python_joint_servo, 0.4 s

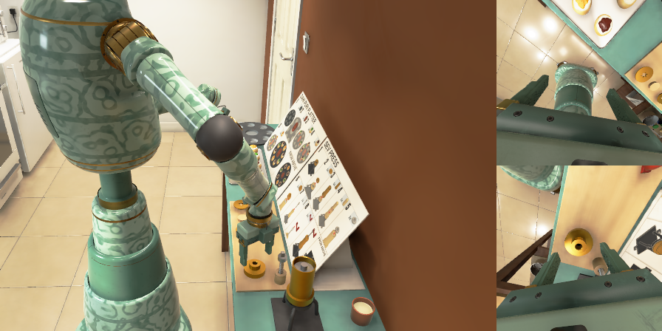R joints 33 72 -87 93 74 -48 -48, 255 -453 69, 0 0 -100, 100 8 0, 76. L joints 12 -5 -34 92 50 -130 82, 346 35 142, 0 0 -100, 0 -100 0, 110. Torso joints 529. Base. Camera -252 -1186 881, 46 73 -51, 86 -51 4
right.servo_j([0.581, 1.255, -1.518, 1.626, 1.296, -0.829, -0.842])
right.gripper.move(0.076)
left.servo_j([0.215, -0.083, -0.599, 1.602, 0.868, -2.277, 1.438])
left.gripper.move(0.110)
torso.move(0.529)
base.move(0.000, 0.000, 0.000)

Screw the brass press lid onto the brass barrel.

right.servo_j([0.575, 1.244, -1.518, 1.613, 1.288, -0.822, -0.840])
left.servo_j([0.215, -0.083, -0.599, 1.601, 0.868, -2.276, 1.438])
